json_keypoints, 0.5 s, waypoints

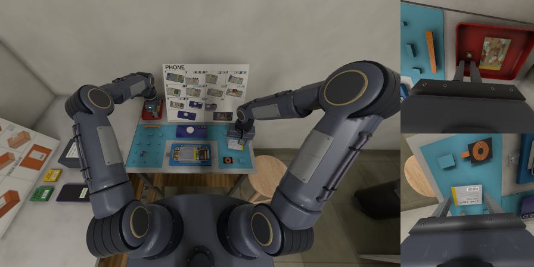R 426 -180 797, 0 0 -100, 16 99 0, 80. L 624 253 782, -3 0 -100, 100 5 -3, 14. Base. Head 0 56. Camera 45 0 1443, 56 0 -83, 0 -100 0
{"right": {"points": [426.8, -180.3, 916.6, 418.4, -229.4, 796.6, 434.4, -131.0, 796.6]}, "left": {"points": [628.3, 253.5, 902.2, 640.9, 253.6, 781.7, 607.4, 252.1, 782.9]}, "base": [0.0, 0.0, 0.000], "head": [0.000, 0.977]}

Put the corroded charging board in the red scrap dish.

{"right": {"points": [426.0, -179.8, 905.1, 417.9, -228.9, 785.0, 433.9, -130.5, 785.1]}, "left": {"points": [628.0, 253.5, 902.3, 640.8, 253.7, 781.8, 607.2, 252.2, 783.0]}, "base": [0.0, -0.1, 0.000]}
